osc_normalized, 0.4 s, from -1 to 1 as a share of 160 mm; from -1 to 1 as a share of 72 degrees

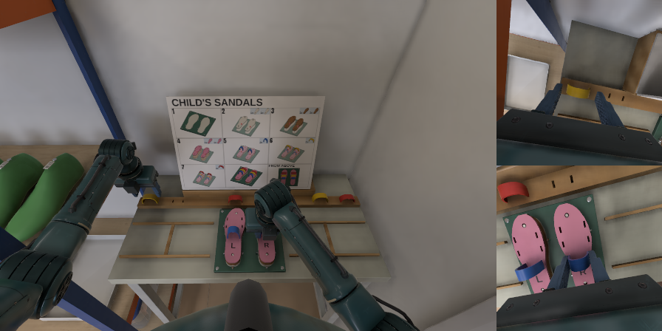R 455 -49 48, 20 0 -98, 1 -100 0, 35. L 592 323 59, 21 1 -98, 1 -100 -1, 62. Base. Head 0 43. Camera 112 0 625, 73 0 -68, 0 -100 0

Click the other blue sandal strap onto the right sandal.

[0.001, 0.000, -0.009, 0.000, 0.000, 0.000, 0.11, 0.001, 0.000, -0.004, 0.000, 0.000, 0.000, -0.13, 0.000, 0.000, 0.000, 0.000, 0.000]
